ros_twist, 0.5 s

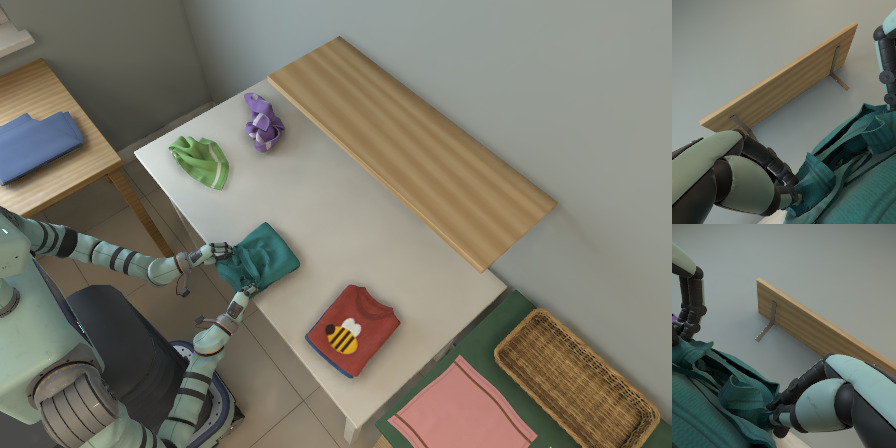R 466 -90 30, 77 29 -57, 58 4 81, 0, tips 12 40 104, 18 45 106, 4 32 100. L 476 46 31, 77 -29 -57, -59 4 -81, 0, tips 13 -36 105, 17 -49 105, 3 -43 105. Base. Camera 300 -642 1276, 34 39 -86, 76 -65 0

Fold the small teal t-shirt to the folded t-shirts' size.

right_twist: {linear: {x: 0.010, y: 0.000, z: 0.015}, angular: {x: 0.00, y: 0.00, z: 0.00}}
right_gripper: {position: 0.037}
right_thumb: {thumb_x: -0.003, thumb_y: -0.082, thumb_z: 0.013}
right_index: {index_x: 0.003, index_y: 0.069, index_z: 0.011}
right_middle: {middle_x: -0.002, middle_y: 0.046, middle_z: 0.005}
left_twist: {linear: {x: 0.011, y: -0.001, z: 0.014}, angular: {x: 0.00, y: 0.00, z: 0.00}}
left_gripper: {position: 0.036}
left_thumb: {thumb_x: -0.004, thumb_y: 0.074, thumb_z: 0.013}
left_index: {index_x: 0.001, index_y: -0.047, index_z: 0.009}
left_middle: {middle_x: -0.001, middle_y: -0.050, middle_z: 0.005}
cmd_vel: {linear: {x: 0.000, y: 0.000}, angular: {z: 0.000}}
